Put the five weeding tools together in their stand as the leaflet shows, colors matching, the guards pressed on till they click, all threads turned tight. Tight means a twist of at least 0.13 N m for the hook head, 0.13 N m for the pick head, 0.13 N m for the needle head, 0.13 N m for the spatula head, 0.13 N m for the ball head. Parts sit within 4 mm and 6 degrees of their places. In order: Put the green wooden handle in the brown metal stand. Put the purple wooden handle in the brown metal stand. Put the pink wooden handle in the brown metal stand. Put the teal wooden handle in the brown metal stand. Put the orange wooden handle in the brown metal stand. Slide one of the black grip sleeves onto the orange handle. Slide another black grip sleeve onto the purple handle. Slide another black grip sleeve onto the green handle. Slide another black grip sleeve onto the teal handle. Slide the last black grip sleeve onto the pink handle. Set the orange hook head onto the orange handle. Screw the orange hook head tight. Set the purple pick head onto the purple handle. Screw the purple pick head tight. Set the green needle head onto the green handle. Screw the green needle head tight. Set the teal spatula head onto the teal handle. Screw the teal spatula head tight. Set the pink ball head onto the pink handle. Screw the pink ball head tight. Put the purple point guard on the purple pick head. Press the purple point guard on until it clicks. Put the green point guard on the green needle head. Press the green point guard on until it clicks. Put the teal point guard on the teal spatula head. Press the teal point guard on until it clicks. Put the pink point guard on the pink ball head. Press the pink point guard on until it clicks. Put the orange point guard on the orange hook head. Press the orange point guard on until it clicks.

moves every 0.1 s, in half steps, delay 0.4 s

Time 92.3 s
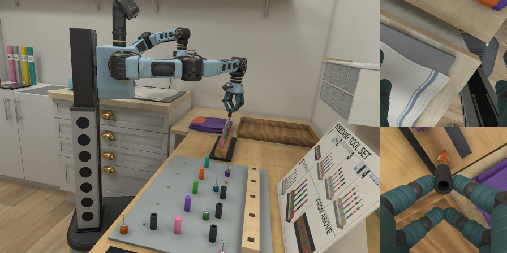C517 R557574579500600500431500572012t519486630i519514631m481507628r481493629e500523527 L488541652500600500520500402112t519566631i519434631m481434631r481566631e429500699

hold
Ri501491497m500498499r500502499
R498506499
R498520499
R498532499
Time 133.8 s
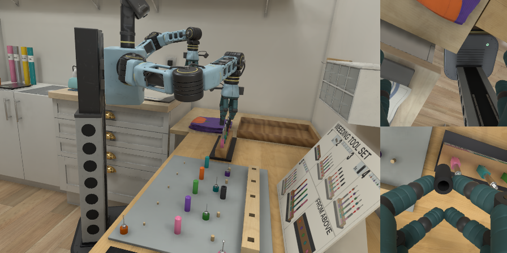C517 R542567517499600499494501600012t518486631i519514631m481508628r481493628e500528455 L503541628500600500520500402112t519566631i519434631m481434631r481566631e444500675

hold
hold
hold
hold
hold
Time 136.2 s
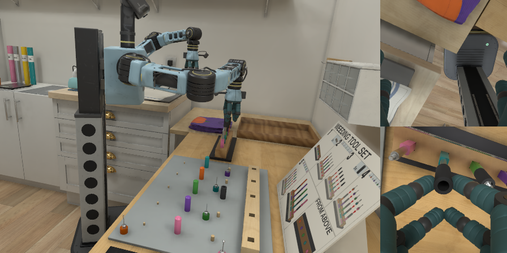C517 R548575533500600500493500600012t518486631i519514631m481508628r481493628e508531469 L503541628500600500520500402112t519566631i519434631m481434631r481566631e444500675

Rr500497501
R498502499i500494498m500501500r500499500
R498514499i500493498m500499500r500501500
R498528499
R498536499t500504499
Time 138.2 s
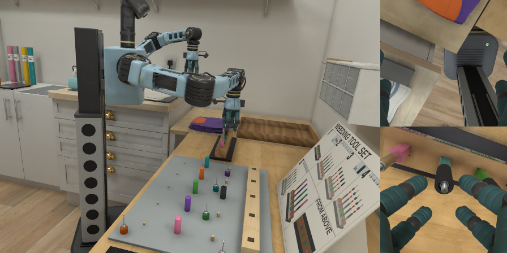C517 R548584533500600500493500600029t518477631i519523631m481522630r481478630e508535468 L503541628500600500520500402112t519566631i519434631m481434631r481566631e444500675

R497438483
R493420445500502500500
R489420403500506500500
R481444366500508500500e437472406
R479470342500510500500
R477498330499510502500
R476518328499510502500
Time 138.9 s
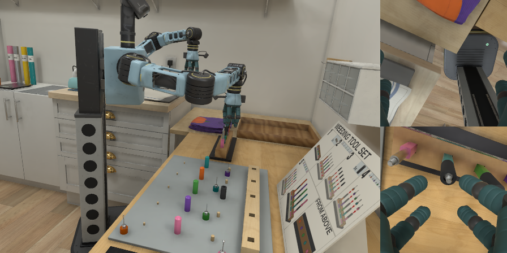C517 R548577531500600500494500600030t518477631i519523631m481523631r481477631e507532466 L503541628500600500520500402112t519566631i519434631m481434631r481566631e444500675

R475532329499510502500
R477538330499510502500
R476546332499510502500
R476550332497512500500
R476556335497512500500
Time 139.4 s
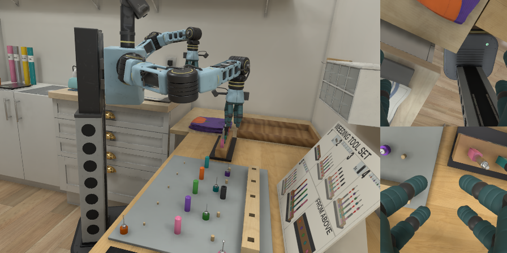C517 R544571502501600501499499600030t518477631i519523631m481523631r481477631e492529447 L503541628500600500520500402112t519566631i519434631m481434631r481566631e444500675

R477558338497510500500
R477562340497510500500
R477564348498510499500
R481560366498508499500
R484552389498506499500
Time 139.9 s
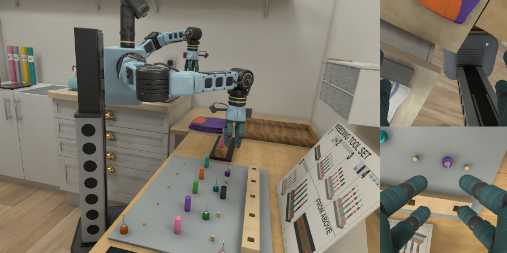C517 R541580470500600501507499600030t518477631i519523631m481523631r481477631e472527435 L503541628500600500520500402112t519566631i519434631m481434631r481566631e444500675

R488536425
R491522454
R495510479498502499500
R497504490
hold
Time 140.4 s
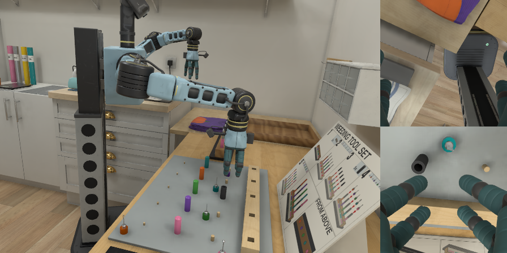C517 R537592441500600501512499599030t518477631i519523631m481523631r481477631e462524432 L503541628500600500520500402112t519566631i519434631m481434631r481566631e444500675

hold
hold
hold
hold
R498496503
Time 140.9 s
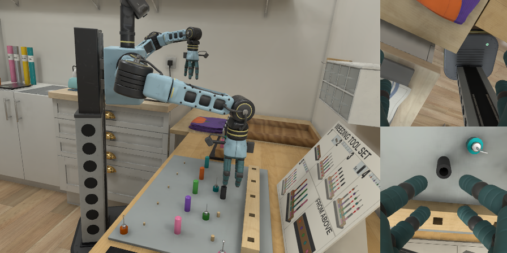C517 R536596435500600500514500599030t518477631i519523631m481523631r481477631e461524432 L503541628500600500520500402112t519566631i519434631m481434631r481566631e444500675

R498496506
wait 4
R497516500
R497532500
R497544500
R497544500t500505500i500495500m500495500r500504500
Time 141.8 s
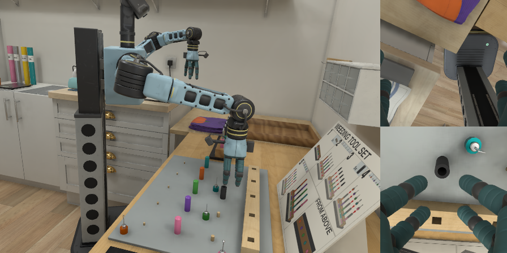C517 R536595436500600500514500599030t518477631i519523631m481523631r481477631e461524432 L503541628500600500520500402112t519566631i519434631m481434631r481566631e444500675

R496536502t500510500
R496524502t500504500i500495500m500495500r500504500
Rt500505500i500495500m500495500r500504500
R497504500i500495500m500495500r500504500
Rr500504500
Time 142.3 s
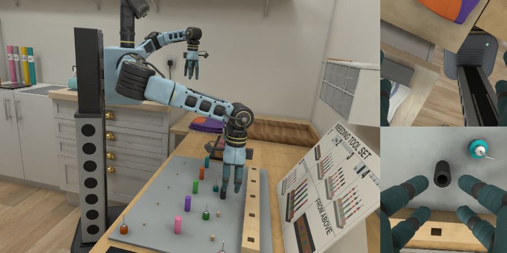C517 R536602435500600500514500599025t518480631i519521631m481521631r481479631e462525432 L503541628500600500520500402112t519566631i519434631m481434631r481566631e444500675

Rt500502499i500496498m500496498r500503499
R499496502t500506497i500490496m500491496r500508497
R499490502t500509496i500486494m500488494r500511495
R499478502r500510496
R497466500t500509497i500485494m500493497r500507497
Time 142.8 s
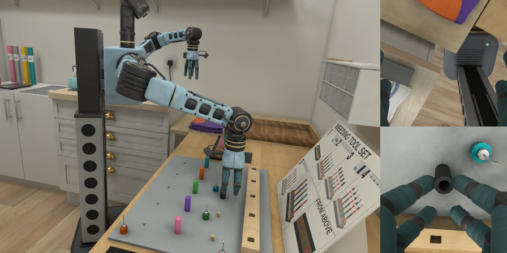C517 R536604435500600500514500599015t518485631i519516631m481514631r481485631e463526432 L503541628500600500520500402112t519566631i519434631m481434631r481566631e444500675

R497458500t500510497i500484494m500494498r500506498
R497456500
R499468502t500509497i500485494
R499480502t500508497i500486495m500496499r500504498
Rt500507498i500488496m500498500r500502499
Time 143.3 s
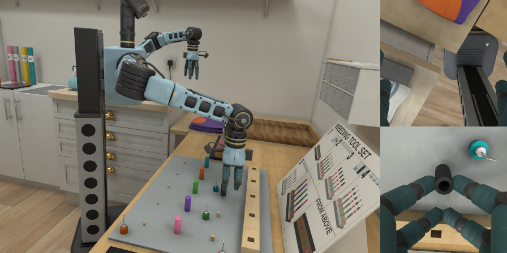C517 R536601435500600500514500599012t518486630i519515631m481505627r481493628e462525432 L503541628500600500520500402112t519566631i519434631m481434631r481566631e444500675

Rt500506498i500490497m500499500r500501500
Rt500505498i500491497m500501500r500499500
Rt500504498i500492497m500502500r500499500
R498496503t500503499i500494498m500503501r500498501
R501480523
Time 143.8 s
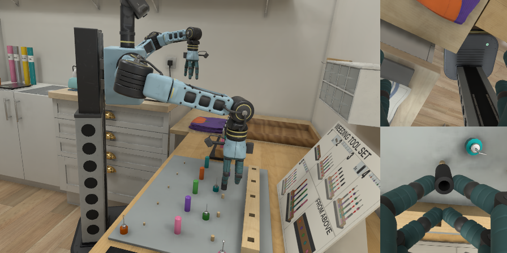C517 R536596436500600500514500599012t518486631i519515631m481505628r481492628e461524432 L503541628500600500520500402112t519566631i519434631m481434631r481566631e444500675

R504460550499496502500t500506498i500491496m500499499r500501499
R508440582500494500500m500498499r500502499
R509430610500492500500t500507498i500491497m500497499r500503499
R511428629500490500500i500490497
R511430641500490500500m500497499r500503499
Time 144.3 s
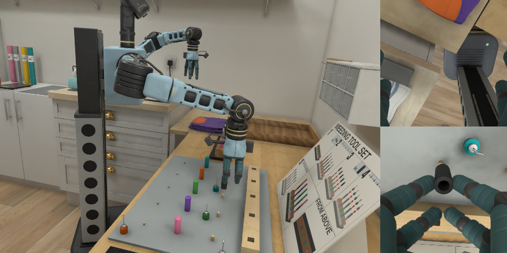C517 R536595437500600500514500599013t518486631i519515631m481508629r481490629e461524432 L503541628500600500520500402112t519566631i519434631m481434631r481566631e444500675

R512434647500490500500m500498500r500501500
R513440650502490501500t500505498i500491497m500500501r500500501
R513444653502490501500t500504499i500492498m500501501r500499501e586512535 Le500500500
R514450655502488501500i500494498m500502501r500498501
R514454655500488500500t500503499i500495498m500503501r500497501
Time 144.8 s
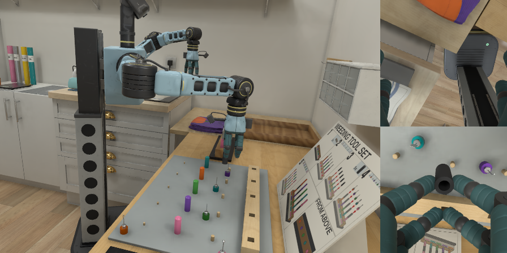C517 R538582459500600500508500600012t518486631i519515631m481506628r481492628e465525433 L503541628500600500520500402112t519566631i519434631m481434631r481566631e444500675

R513460657500488500500t500502499i500496498m500504501r500496501
R512464654500488500500m500504501
R512470651501490498500i500497499r500497501
R510478633503490500500t500504499i500495499m500499500r500501500
R506484611503492500500t500505498i500492497m500496498r500504498e564500568
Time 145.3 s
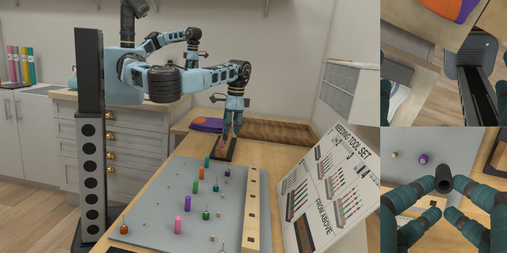C517 R542572489500600500501500600013t518486631i519515631m481508629r481490630e481528439 L503541628500600500520500402112t519566631i519434631m481434631r481566631e444500675

R504490577t500506498i500491497m500495498r500505498e544496552
R502494548m500497499
Rt500505499r500501500
hold
Rt500504499i500493498m500501501r500499501
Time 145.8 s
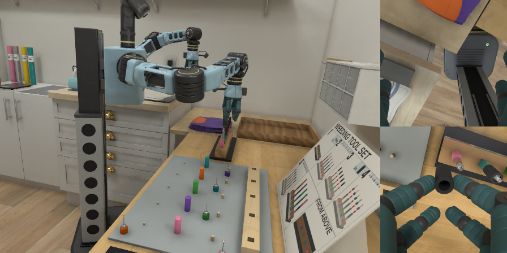C517 R544567515500600500494500600013t518486631i519515631m481509629r481489629e499529454 L503541628500600500520500402112t519566631i519434631m481434631r481566631e444500675

Ri500494498m500502501r500498501
Rt500503499i500495499m500503501r500497501
R497498500t500502499i500496499m500503501r500497501
Rm500503501r500497501
Rt500501500i500497499m500503501r500497501
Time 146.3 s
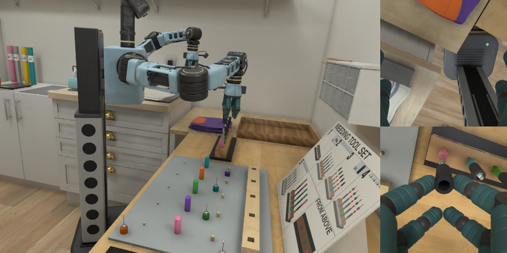C517 R544567520500600500494500600013t518486631i519515631m481507629r481491629e502528458 L503541628500600500520500402112t519566631i519434631m481434631r481566631e444500675

hold
Rt500502499i500496499m500501500r500499500
Rt500503499
hold
Rt500503499i500495498m500499499r500501499
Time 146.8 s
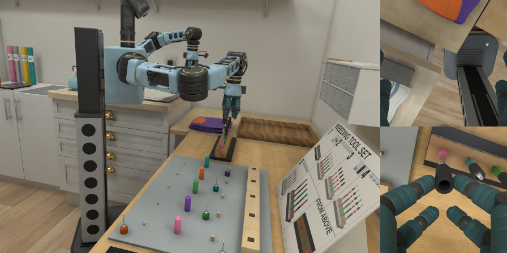C517 R544567520500600500494500600014t518485631i519516631m481511630r481487631e502528458 L503541628500600500520500402112t519566631i519434631m481434631r481566631e444500675

Ri500494498m500498499r500502499
hold
Rt500504499i500493498m500497500r500503500
Rt500505498m500497499r500503499
R498500499
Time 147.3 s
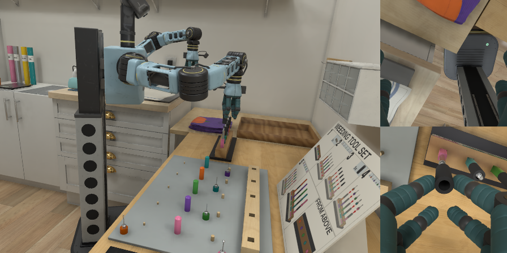C517 R544567520500600500494500600013t518486631i519515631m481511630r481487630e502528458 L503541628500600500520500402112t519566631i519434631m481434631r481566631e444500675

Rt500504499i500494498m500501500r500499500
R498500496t500503499i500495498
Rm500502501r500498501
hold
Rt500503499
hold
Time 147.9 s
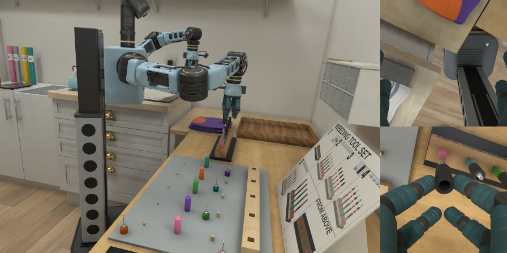C517 R544567520500600500494500600013t518486631i519515631m481508629r481490629e502528458 L503541628500600500520500402112t519566631i519434631m481434631r481566631e444500675

hold
R497510500
R497522500
R497530500
R498530499t500502499
R500526500r500499500
R500524500
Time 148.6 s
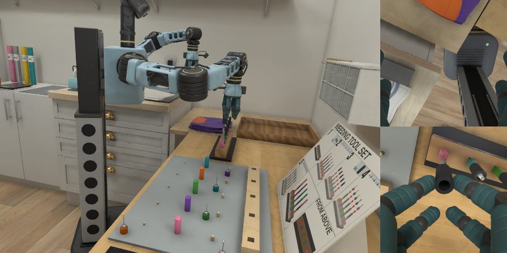C517 R544568519500600500494500600013t518486631i519515631m481510630r481488630e502528458 L503541628500600500520500402112t519566631i519434631m481434631r481566631e444500675

R498522499t500504499i500494498m500499499r500501499
R498520499t500505499i500492498m500497499r500503499
R498514499r500504499
Rt500505498i500492497
Ri500493498m500501500r500501500
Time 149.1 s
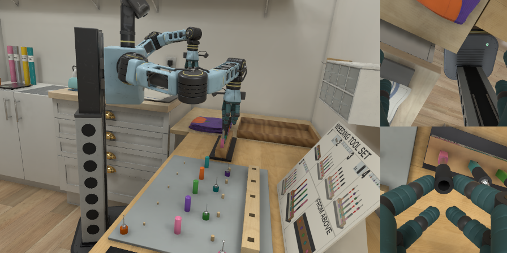C517 R544573520500600500494500600013t518486631i519515631m481510630r481488630e501530457 L503541628500600500520500402112t519566631i519434631m481434631r481566631e444500675

Rt500503499i500495498r500498501
Rm500503501r500496501
Ri500496499
R497500500t500502499m500502501
R498512499
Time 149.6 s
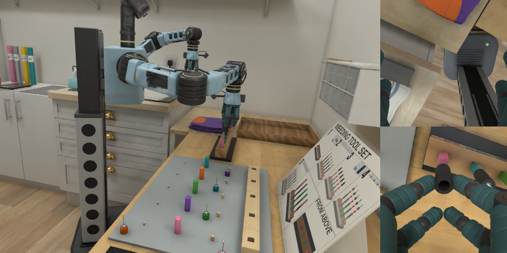C517 R544576519500600500494500600013t518486631i519515631m481508629r481491629e501531457 L503541628500600500520500402112t519566631i519434631m481434631r481566631e444500675

R498526499t500503499i500495498
R498538499t500504499i500494498m500499500r500502500
R498540499t500505499i500493497m500498499r500503499
R498534499m500497499
R498526499t500503499i500495498m500499499r500501499
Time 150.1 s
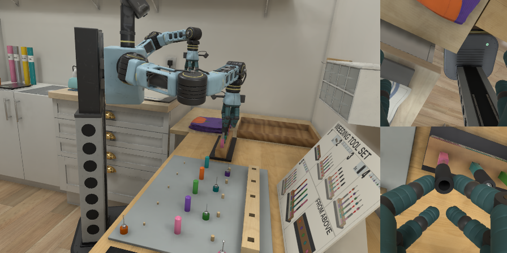C517 R544577520500600500494500600014t518486631i519515632m481510630r481487630e501532457 L503541628500600500520500402112t519566631i519434631m481434631r481566631e444500675

Rt500501499i500498499m500501500r500499500
Rt500499500i500501500m500503501r500497501
R497500500t500497500i500503500m500505501r500495501
Rt500495500i500505500m500506501r500494501
Rt500492500i500508500m500511501r500491501
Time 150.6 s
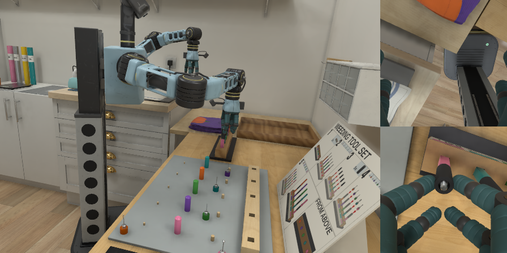C517 R544584519500600500494500600013t518486631i519515631m481508629r481490629e501534457 L503541628500600500520500402112t519566631i519434631m481434631r481566631e444500675

Ri500505500r500492501
R498498499m500507501
Rt500499500
Rm500502500r500498500
hold
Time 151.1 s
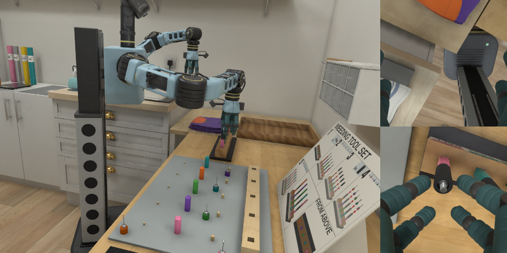C517 R544584519500600500494500600027t518479631i519522631m481517631r481482631e500534457 L503541628500600500520500402112t519566631i519434631m481434631r481566631e444500675

R498494499m500501500
R496468495498500499500
R492440484
R479428448498504499500
R464436410500508500500
R449458372500512500500
R440480353499514502500
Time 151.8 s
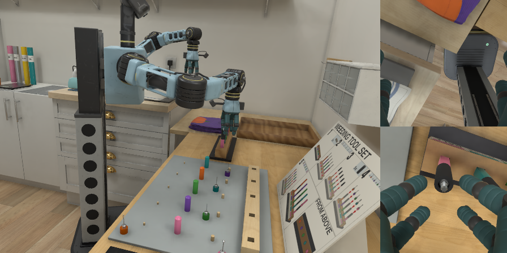C517 R544583519500600500494500600030t518477631i519523631m481523631r481477631e500534457 L503541628500600500520500402112t519566631i519434631m481434631r481566631e444500675

R435496344499516502500
R431506342499516502500
R426510343499516502500
R423512343499516502500e350468448
R421514347499516502500
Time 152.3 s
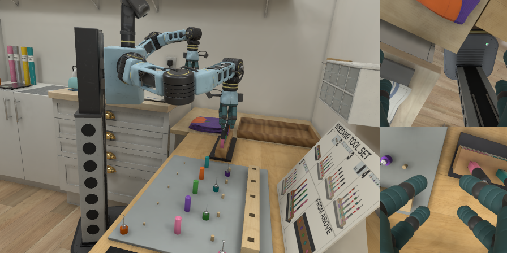C517 R538572502501600500499500600030t518477631i519523631m481523631r481477631e489529445 L503541628500600500520500402112t519566631i519434631m481434631r481566631e444500675

R420516348499516502500
R416520350499516502500
R414522352499516502500
R412524355499516502500e376480514
R409526356499516502500e389486521
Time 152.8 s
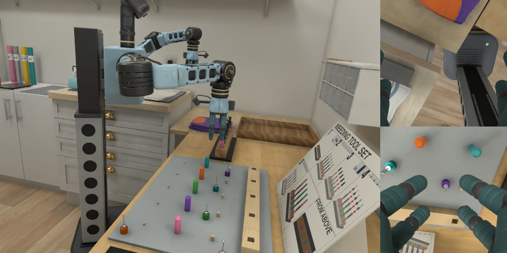C517 R525574472501600500509500600030t518477631i519523631m481523631r481477631e460523432 L503541628500600500520500402112t519566631i519434631m481434631r481566631e444500675

R407528359499516502500e401490525
R404532359499516502500e411490527
R403534361497516500500e426490528
R401536364497514500500e437496526
R399538366497514500500e449500523
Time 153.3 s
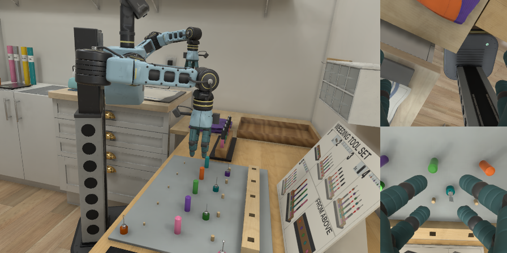C517 R509579443500600500520500598030t518477631i519523631m481523631r481477631e433518432 L503541628500600500520500402112t519566631i519434631m481434631r481566631e444500675

R397540369497514500500e460506518
R396542371497516500500e471510513
R397542376499516502500
R408538392497514500500
R423532412497510500500
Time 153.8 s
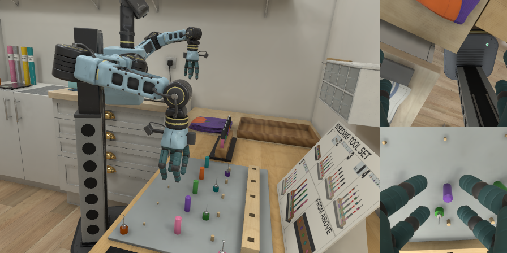C517 R491586416500600500530500596030t518477631i519523631m481523631r481477631e418517437 L503541628500600500520500402112t519566631i519434631m481434631r481566631e444500675

R446522441497508500500
R467514464
R483506483
hold
hold
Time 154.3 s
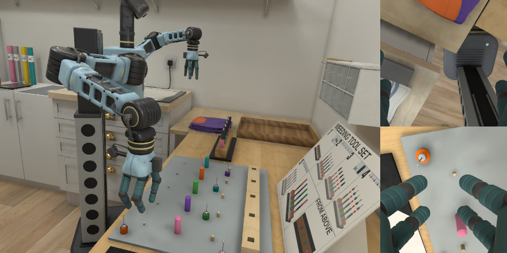C517 R472594393500600501539499592030t518477631i519523631m481523631r481477631e414520439 L503541628500600500520500402112t519566631i519434631m481434631r481566631e444500675

hold
hold
hold
hold
R500498503
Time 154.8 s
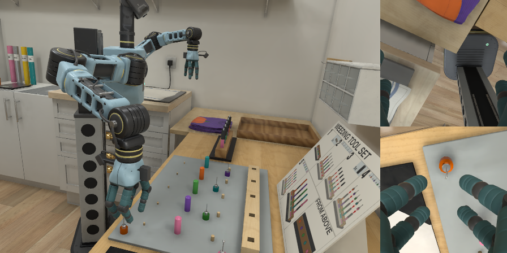C517 R468596388500600500541500591030t518477631i519523631m481523631r481477631e414520439 L503541628500600500520500402112t519566631i519434631m481434631r481566631e444500675

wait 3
R501518506
R503536507
R503554507
R499558504
R499556502
R499548502t500506500i500495500m500495500r500505500
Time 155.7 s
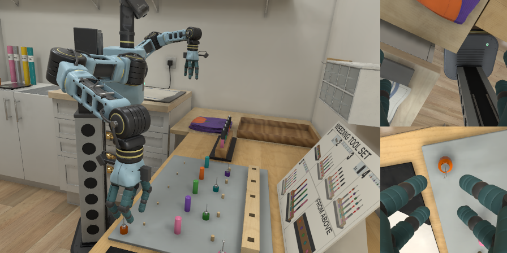C517 R468597389500600500541500591030t518477631i519523631m481523631r481477631e414520439 L503541628500600500520500402112t519566631i519434631m481434631r481566631e444500675

R499536502
R499524502t500506500i500494500m500495500r500505500
Rt500505500i500494500m500495500r500505500
Rt500502500i500498500m500498500r500502500
Rt500504498i500494498m500494498r500505498
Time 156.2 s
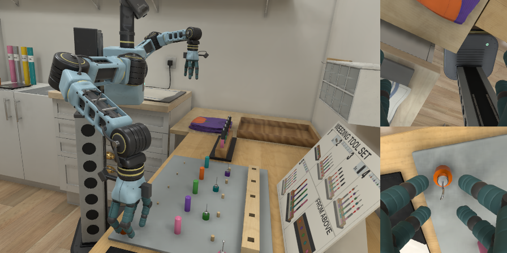C517 R468607389500600500541500591025t518480631i519521631m481521631r481479631e416524438 L503541628500600500520500402112t519566631i519434631m481434631r481566631e444500675

Rt500507497i500490496m500491496r500509497
R499496502t500509497i500487495m500488496r500511496
R499490502t500508497i500487495m500491497
R499478502t500508497i500486495r500506498
R499466502i500487495r500503499
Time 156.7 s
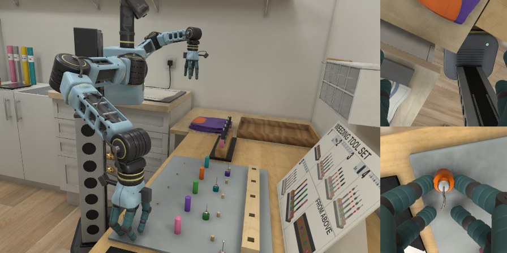C517 R468610389500600500541500591015t518485631i519516631m481514630r481485630e417525437 L503541628500600500520500402112t519566631i519434631m481434631r481566631e444500675

R499458502t500507498i500488496m500499500
R499458502t500506498i500489496r500501500
R497468500
Rt500506498i500490497m500500499r500500499
Rt500505499i500491497m500501500r500499500
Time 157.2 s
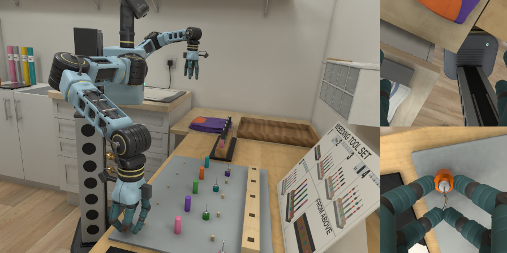C517 R469607389500600500541500591014t518486630i519516631m481506628r481493628e417524437 L503541628500600500520500402112t519566631i519434631m481434631r481566631e444500675

R499496502
hold
Rt500505498
R502496504i500492498m500502501r500499501
R520490524t500504499i500493498r500498501
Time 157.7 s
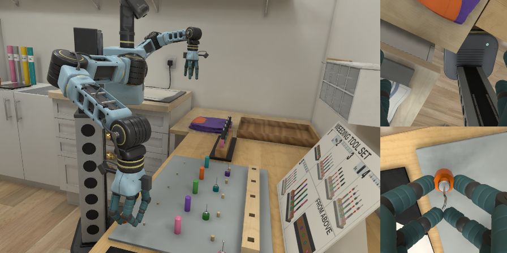C517 R468602389500600500541500591014t518485631i519516631m481507628r481492628e415522438 L503541628500600500520500402112t519566631i519434631m481434631r481566631e444500675

R543480550e500496500
R571468583
R590458607501502498500m500501500
R600452624t500503499i500494498m500502501r500498501
R603452634i500495498m500502501
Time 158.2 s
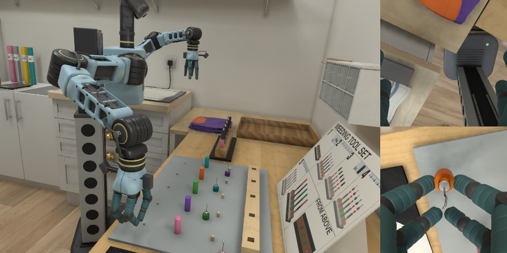C517 R470601391500600500541500591015t518485631i519516631m481509629r481491629e415522438 L503541628500600500520500402112t519566631i519434631m481434631r481566631e444500675

R603452638m500502501r500498501e543494482
R600454639e550502479
R599454640503502500500t500502499e562506476
R596454643m500501500r500499500e578508475
R594456647e588512474
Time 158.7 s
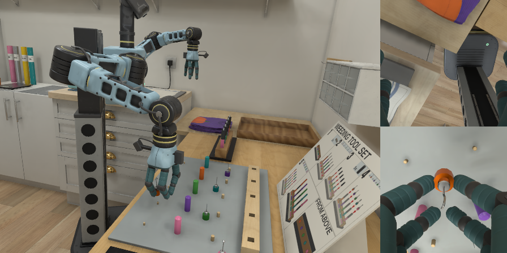C517 R488593412500600499541501591015t518485631i519516631m481510630r481489630e417519437 L503541628500600500520500402112t519566631i519434631m481434631r481566631e444500675

R591458647501502498500t500504498i500494498m500499499r500501499e605518477
R589460650t500506498i500492497m500496498r500504498
R586460651t500507498i500490497m500495498r500505498
R582460653t500508497i500487495m500493497r500507497
R580462656503502500500m500495498r500505498
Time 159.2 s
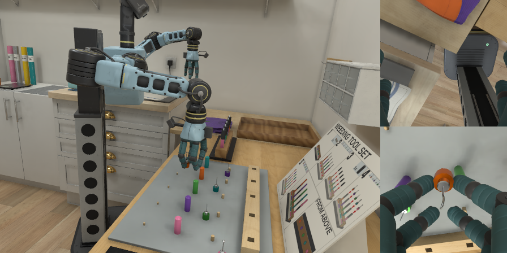C517 R507585439500600500542500591015t518485631i519516631m481512630r481488630e430519433 L503541628500600500520500402112t519566631i519434631m481434631r481566631e444500675

R577464657i500488495m500498499r500502499
R573466659t500506498i500489496m500499500r500501500
R570466659501502498500
R568468662i500490496m500499500
R565468663t500505498m500499500r500501500
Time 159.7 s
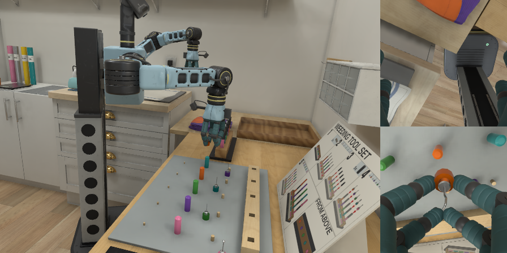C517 R524577468500600499543501590014t518486631i519516631m481506627r481493628e454523431 L503541628500600500520500402112t519566631i519434631m481434631r481566631e444500675

R561472665501502498500i500491497m500501500r500499500e640504603
R558478665
R557486667
R552494668i500490497m500499500r500501500
R550502669501502498500t500507498i500489496m500498499r500502499
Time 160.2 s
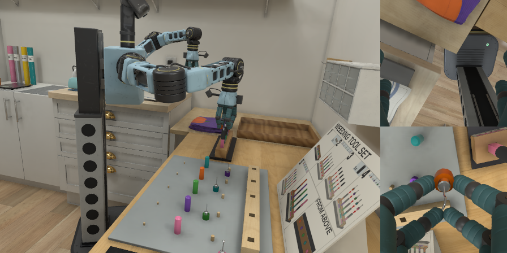C517 R538571499499600500544501590014t518485631i519516631m481507628r481492628e485527442 L503541628500600500520500402112t519566631i519434631m481434631r481566631e444500675

R545506670i500488496m500497499r500503499
R544510672m500498499r500502499
R539512671t500506498i500489496m500499500r500501500e542490664
R537514665i500490496
R531512645501502496500t500505498m500501500r500499500
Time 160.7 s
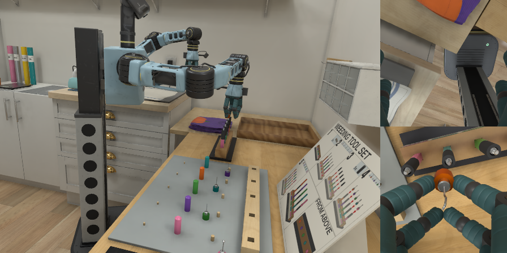C517 R549569532499600499546501589014t518486631i519516631m481507628r481492628e507528466 L503541628500600500520500402112t519566631i519434631m481434631r481566631e444500675

R522510620i500491496m500501500r500499500
R515508582i500492497
R509504549i500491497
R506502522t500507498i500489496m500498499r500502499
Ri500488496m500497499r500503499
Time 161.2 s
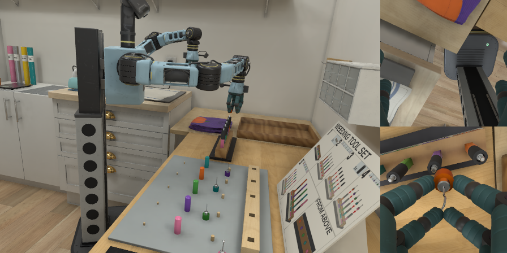C517 R557572564498600499546502589014t518485631i519515631m481507628r481492628e516526498 L503541628500600500520500402112t519566631i519434631m481434631r481566631e444500675

hold
hold
Ri500490496m500499500r500501500
Rt500506498m500500501r500500501
Ri500491497m500501500r500499500
